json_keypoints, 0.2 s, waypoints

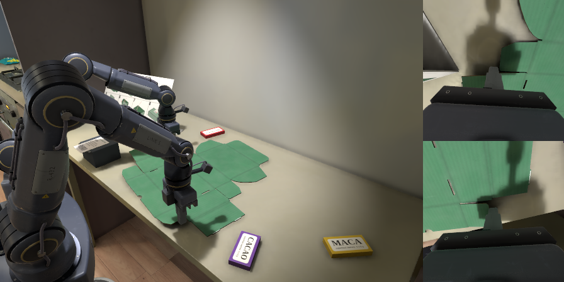R 402 -246 28, -1 -1 -100, 0 -100 1, 0. L 576 154 31, 0 1 -100, 0 -100 -1, 0. Base. Camera 129 -807 599, 50 73 -46, 82 -57 -2
{"right": {"points": [403.1, -245.3, 147.6, 402.2, -236.0, 27.5, 402.2, -256.0, 27.7]}, "left": {"points": [575.3, 153.4, 151.3, 575.6, 144.5, 31.2, 575.6, 164.5, 31.4]}, "base": [0.0, 0.0, 0.000]}

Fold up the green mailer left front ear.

{"right": {"points": [426.2, -216.1, 157.0, 425.9, -206.0, 37.0, 425.9, -226.3, 37.0]}, "left": {"points": [533.7, 150.7, 161.8, 533.5, 140.8, 41.8, 533.4, 160.9, 41.8]}}
